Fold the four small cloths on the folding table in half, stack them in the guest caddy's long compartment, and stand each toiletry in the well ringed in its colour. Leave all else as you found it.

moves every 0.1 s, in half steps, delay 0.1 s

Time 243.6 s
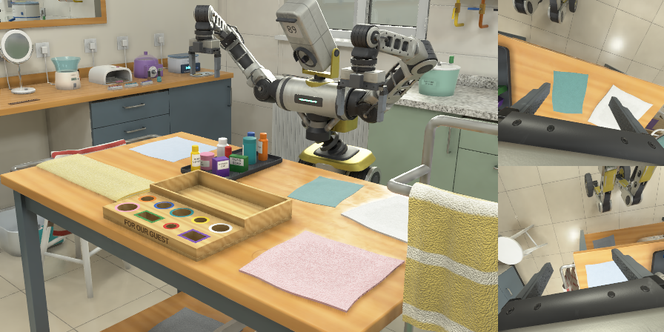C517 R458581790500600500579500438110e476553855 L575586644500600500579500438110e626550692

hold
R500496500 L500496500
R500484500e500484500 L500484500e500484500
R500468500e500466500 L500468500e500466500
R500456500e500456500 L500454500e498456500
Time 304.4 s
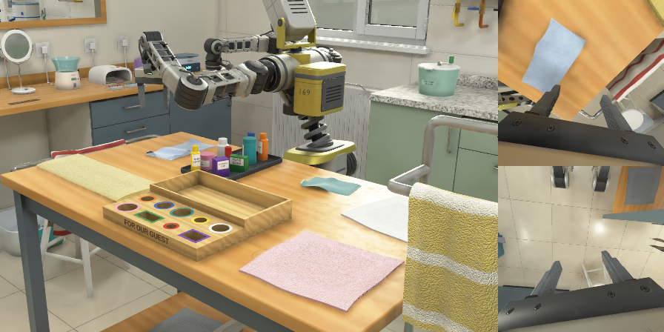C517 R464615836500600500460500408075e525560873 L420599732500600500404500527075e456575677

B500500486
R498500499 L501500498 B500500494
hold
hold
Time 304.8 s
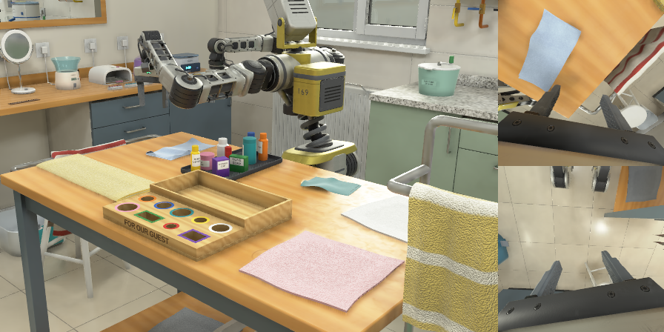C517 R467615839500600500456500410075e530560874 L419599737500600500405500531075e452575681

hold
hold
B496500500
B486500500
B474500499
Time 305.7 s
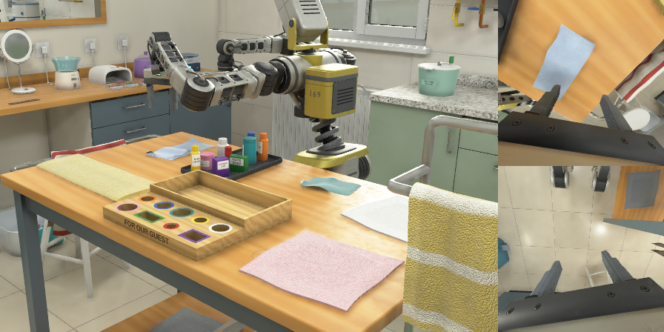C517 R478615829500600500456500410075e542560863 L430599727500600500405500531075e464575670

B438500499
B438500499
B441500498
B446500498
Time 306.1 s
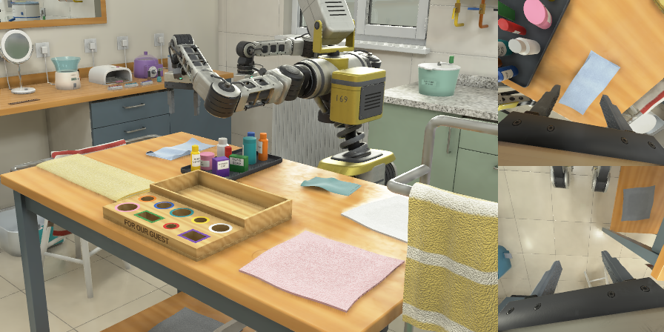C517 R496615812500600500456500410075e562560844 L447599710500600501405500532075e483575652

B453500499
B462500499
B473500499
B484500500
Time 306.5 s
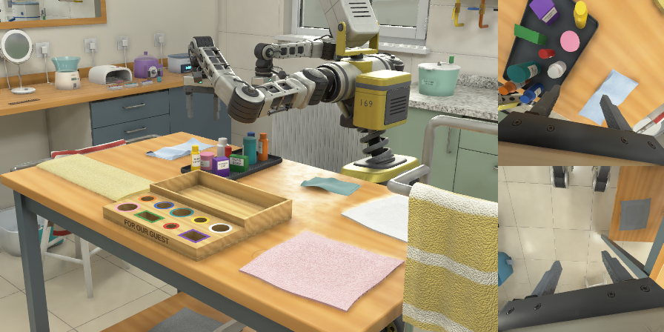C517 R514615795500600500455500411075e578560829 L465599693500600501405500532075e498576637

hold
hold
B500500500
B498500500
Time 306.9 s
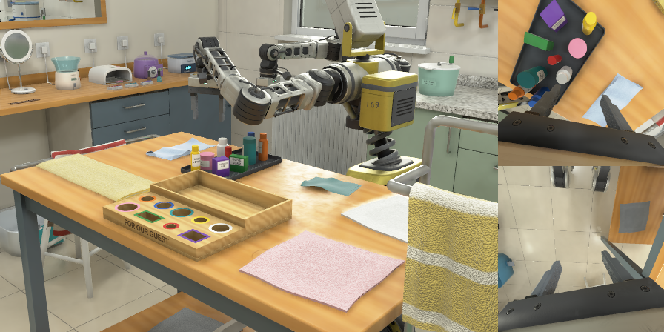C517 R517615792500600500455500411075e581560826 L468599691500600501405500532075e501576634

B496500500
B495500500
B494500499
B493500499
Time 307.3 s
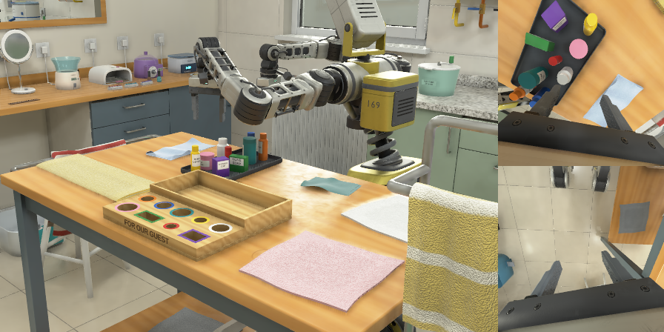C517 R517615791500600500455500411075e582560825 L469599690500600501405500532075e502575633

B493500500
B493500500
B492500500
B491500500
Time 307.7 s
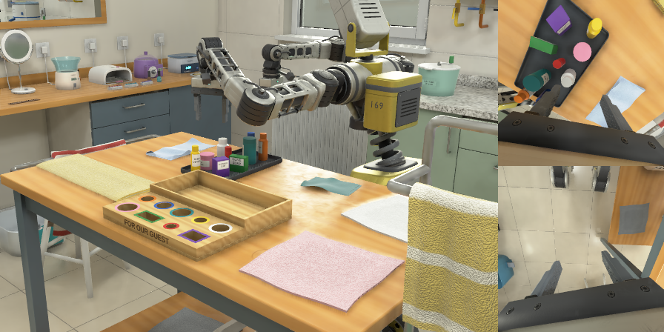C517 R520615789500600500455500411075e584560823 L471599688500600501405500532075e504575631

B491500500
B491500500
B490500500
B490500500
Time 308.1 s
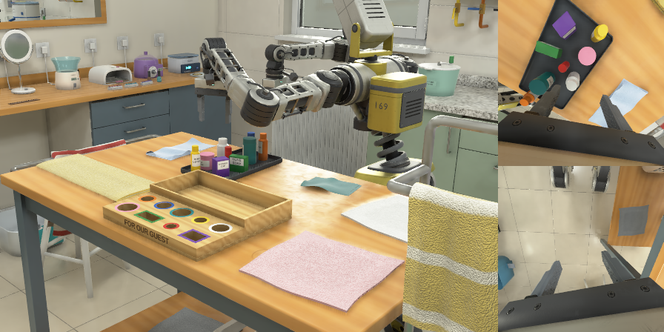C517 R522615787500600500455500411075e587560820 L473599685500600501405500533075e506575628

B490500499
B490500499
B489500500
B489500500
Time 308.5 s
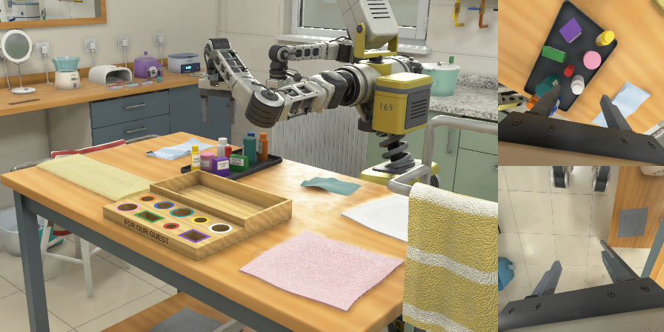C517 R526615783500600500455500411075e590560817 L477599682500600500406500533075e510575625

B490500500
B490500500
B490500500
B490500499
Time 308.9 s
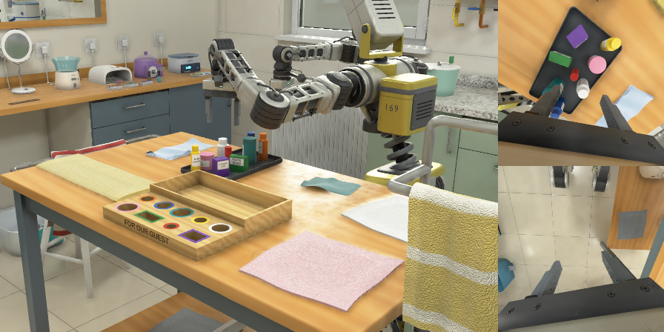C517 R529615780500600500455500411075e593560814 L480599679500600500405500533075e513575622

B491500499
B492500500
B492500500
B492500500
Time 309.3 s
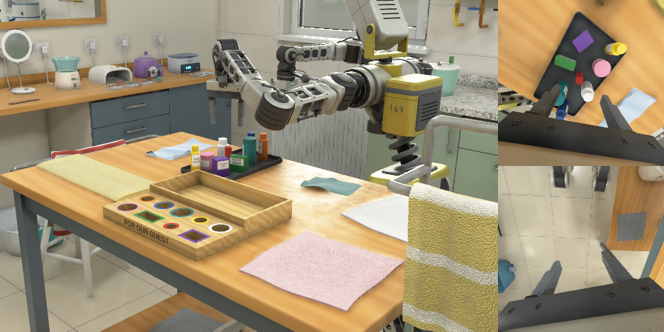C517 R532615778500600500455500411075e597560811 L483599676500600501406500533075e516575619

B493500500
B494500500
B495500500
B496500500
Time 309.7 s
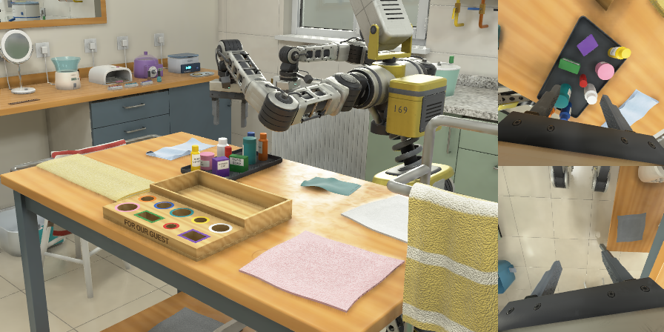C517 R535615775500600500455500411075e599560808 L485599674500600501406500533075e518575617

B497500500
B498500500
B498500500
hold
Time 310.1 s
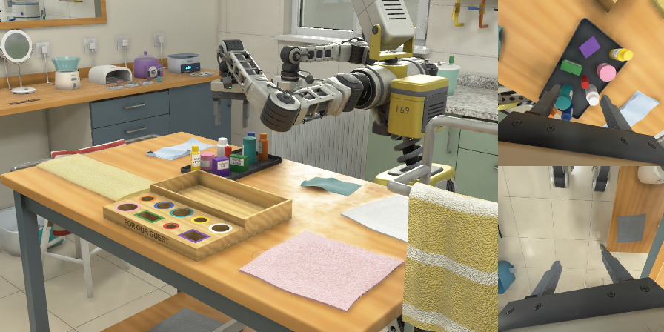C517 R536615774500600500455500411075e600560807 L486599673500600501406500533075e519575616

hold
hold
hold
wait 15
B500500507
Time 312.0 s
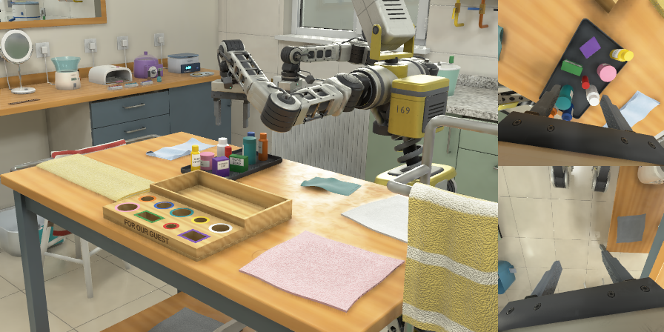C517 R536615774500600500455500411075e600560807 L487599672500600501406500533075e519575616

B500500521
L500500498 B500500533
R500500498 B500500534
B500500521
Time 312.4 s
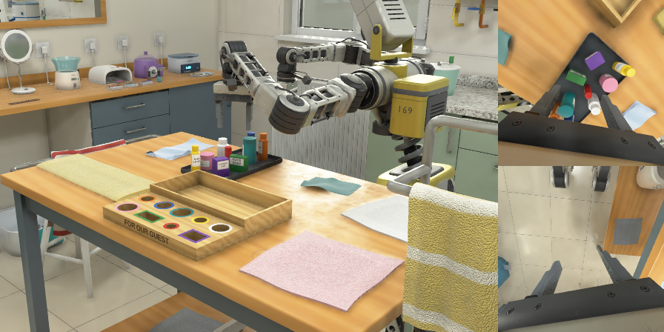C517 R531615768500600500461500408075e594560806 L489599663500600501403500526075e524575610

L500500502 B496500506
B487500499
B474500499
B461500499
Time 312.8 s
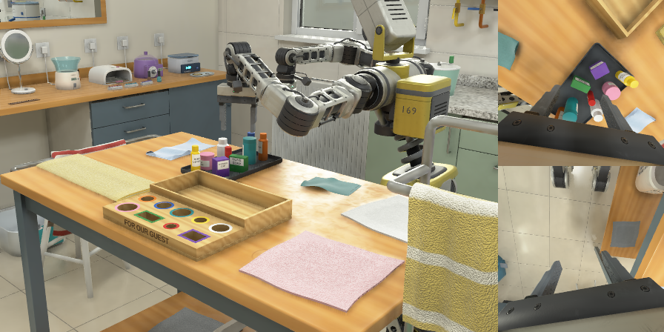C517 R532615764500600500463500407075e592560804 L493599658500600500403500524075e530576605

B451500499
B444500500
B440500500
B439500500
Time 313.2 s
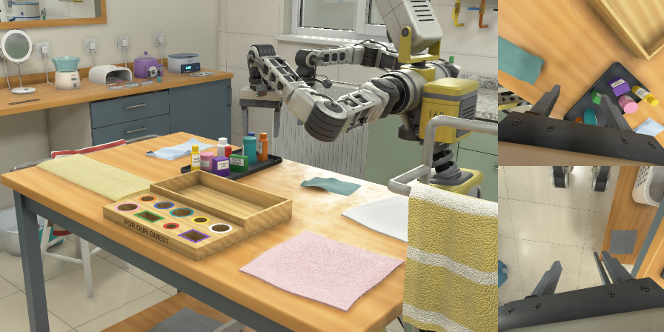C517 R550615749500600500463500407075e608560791 L510599644500600500403500524075e545575593

B441500499
B447500499
B455500500
B465500500
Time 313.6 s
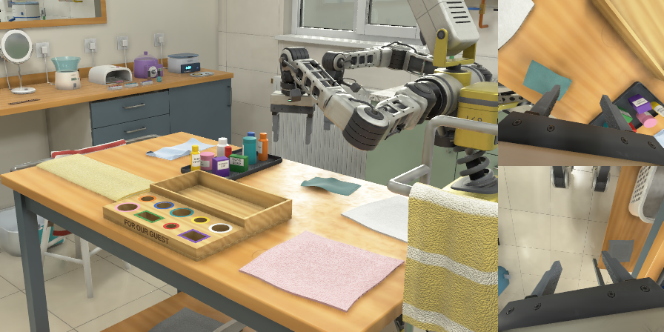C517 R570615733500600500463500407075e628560774 L530599628500600501403500524075e565576576

B477500500
B490500500
B499500504
B501500513
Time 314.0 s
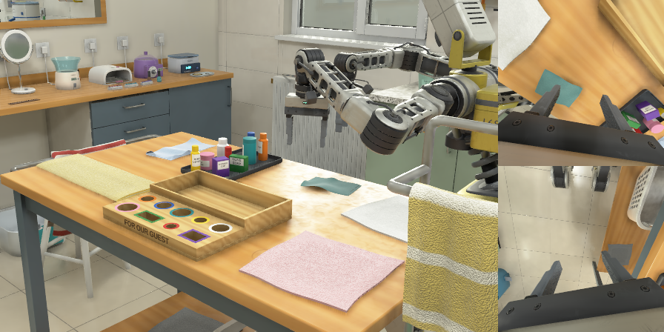C517 R576615727500600500463500407075e637560767 L537599622500600501403500524075e574576569

B501500524
B500500534
L500500498 B499500543
R500500498 B499500552
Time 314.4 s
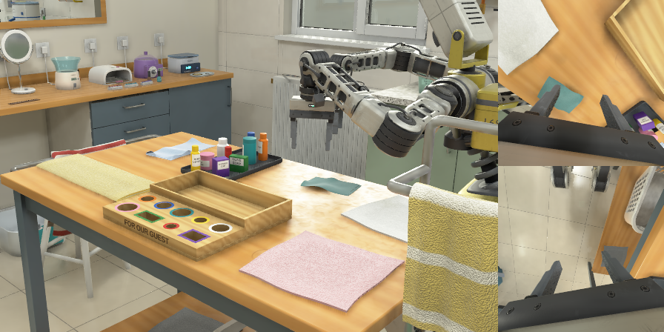C517 R572615722500600500469500405075e630560765 L539599614500600500402500517075e580576563

L501500498 B500500560
B500500566
B500500571
B500500575
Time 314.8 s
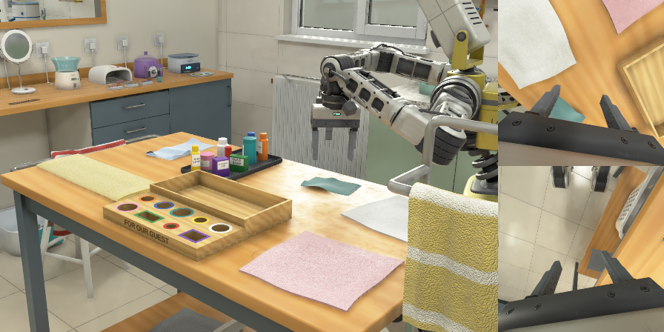C517 R562615702500600500490500401075e612560757 L552599589500600501400500497075e600576550

B500500577
B500500577
L502500500 B500500576
B500500573
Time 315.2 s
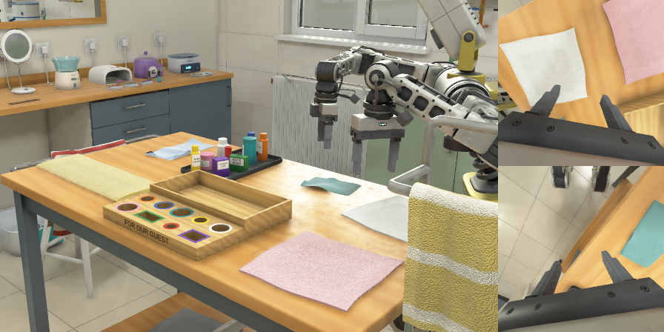C517 R556615677500600500514500401075e591560743 L573599565500600501404500473075e629576538

B500500569
B500500564
B500500558
L498500500 B500500550
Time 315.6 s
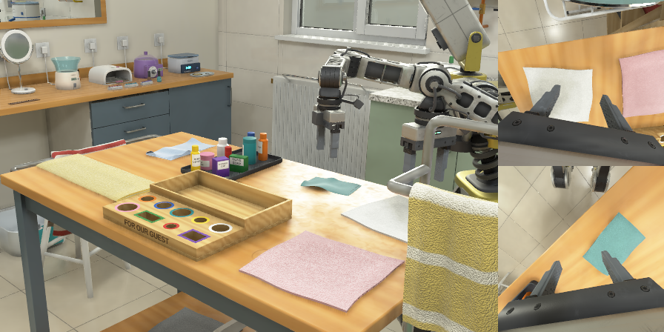C517 R556615654500600500534500406075e576560726 L596599549500600501411500453075e657576534

B500500541
B500500531
B500500521
R499500502 L498500500 B500500510
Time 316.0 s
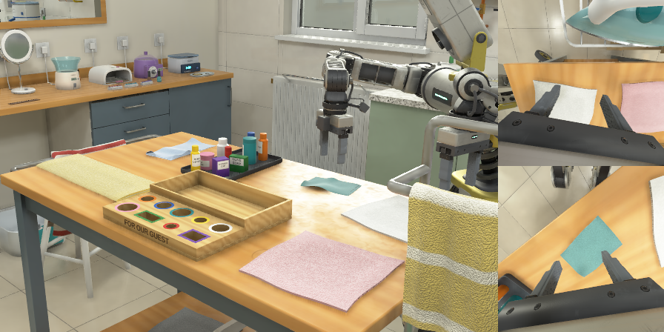C517 R557615642500600500544500410075e569560714 L609599542499600501417500444075e674576535

hold
hold
hold
L500500500
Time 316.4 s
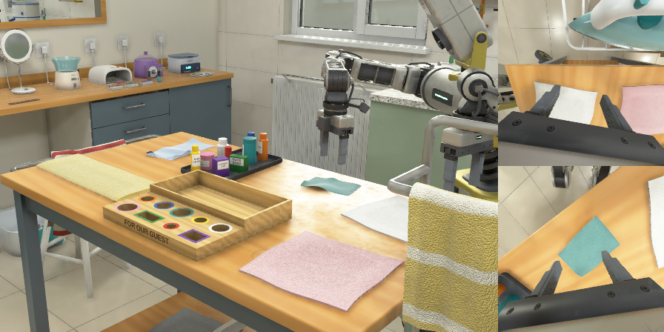C517 R558615641500600500546500411075e568560712 L611599541500600500418500443075e676576535

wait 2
L493502514500486500500
L486506528500472500500
L481506533500466500500
L481506533500466500500
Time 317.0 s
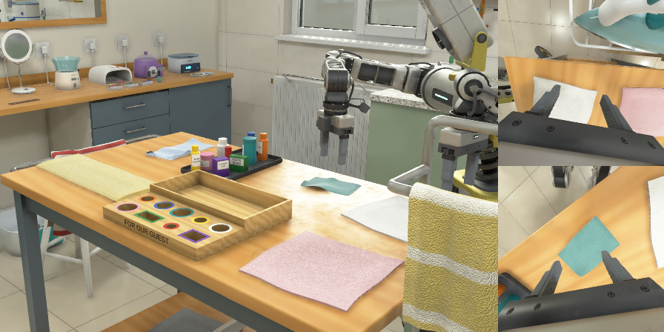C517 R558615641500600500546500411075e568560712 L609600545500600500425500434075e675575534

L480506536500466500500
L480506538500466500500
L478506538500468500500
L479508540502468500500
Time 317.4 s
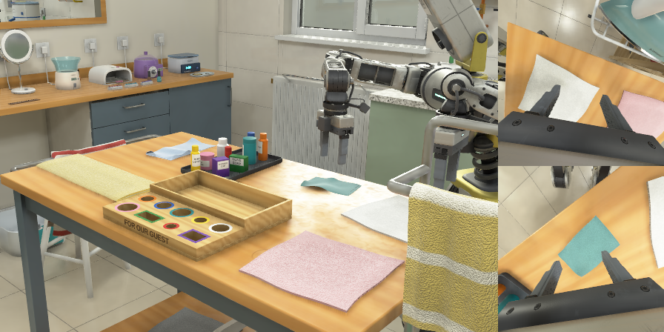C517 R558615641500600500546500411075e568560712 L605601553500600500444500417075e670573534

L479508540502466500500
L479508540500466500500e471482499
Re502498500 L477508543500466502500e473470500
L475508543500466502500e472464503
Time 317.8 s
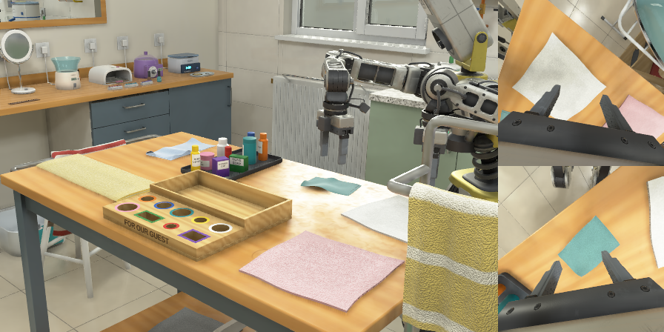C517 R558615641500600500546500411075e568560712 L601603560500600500464500407075e663570533

L474506545500464500500
L476508545500466500500
L478510544502466500500
L477510543502466500500
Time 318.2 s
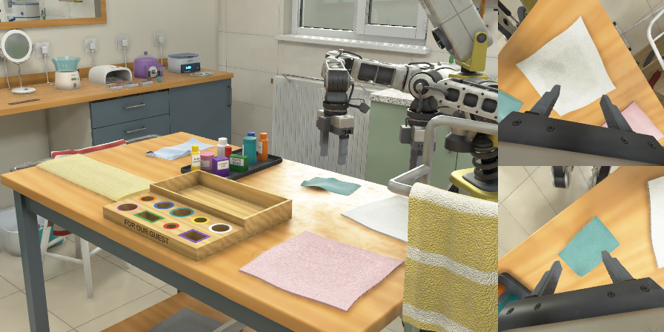C517 R558615641500600500546500411075e568560712 L595605571500600500492500400075e656562534

L477512543500466500500
L477514543500468500500
L479518540500468502500e465468515
L480522536500466502500
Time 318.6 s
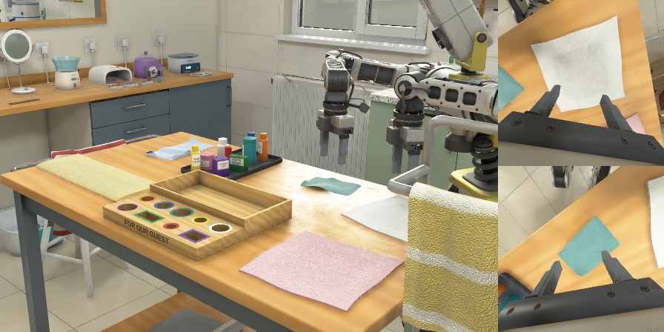C517 R558615641500600500546500411075e568560712 L590607581500600500518500402075e646555536

L481524531500466500500
L482528529502466500500
L484532527502468501500
L487536522500468500500e469480518
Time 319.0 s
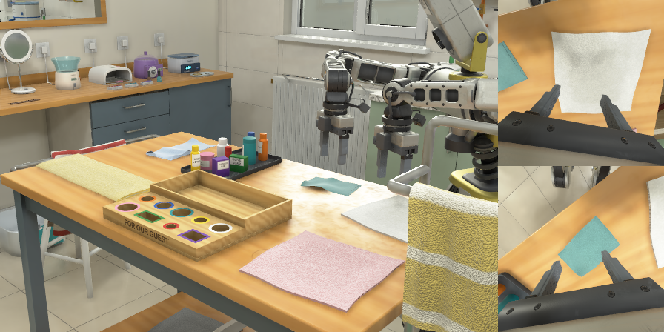C517 R558615641500600500546500411075e568560712 L586612588500600499540499408075e638550540

L490536517500472500500e473480517
L489534515500478502500
L491534513e477494514
L493530512500498500500e477488516
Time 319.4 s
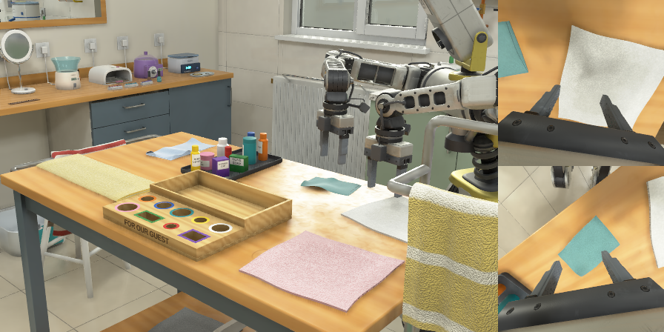C517 R558615641500600500546500411075e568560712 L583621593500600500561500421075e632547543

L496516507e486490512
L499506502
hold
hold
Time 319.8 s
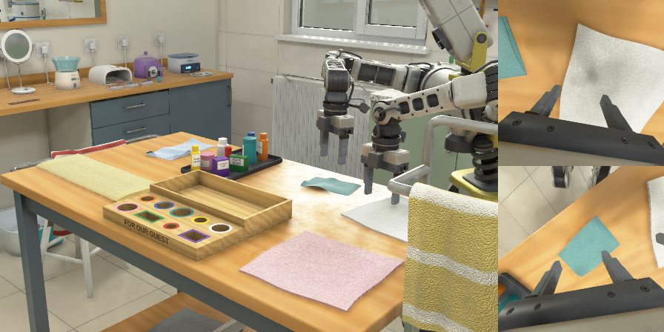C517 R558615641500600500546500411075e568560712 L582625594500600500562500422075e629545545

L498516500
L499532502
L499530502
L500522500
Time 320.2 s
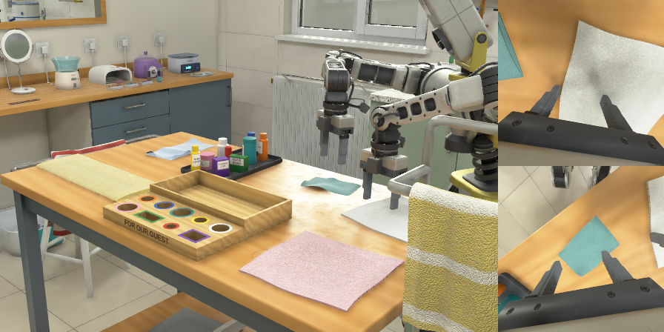C517 R558615641500600500546500411075e568560712 L582630595500600500562500422075e627546546

L500514500
L500510500e493496506
Le497494505
L500508500
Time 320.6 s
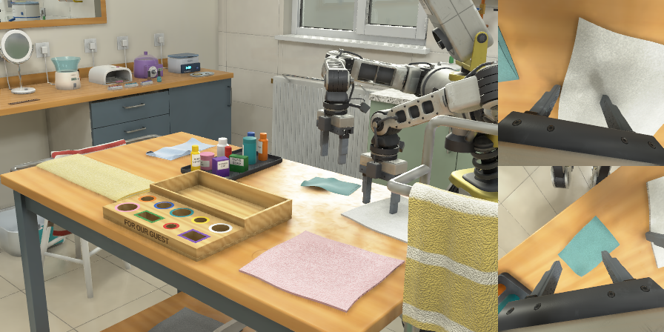C517 R558615641500600500546500411075e568560712 L582632595500600499562500422075e626546547

hold
hold
L501508498502500500490
L501508498502500500490
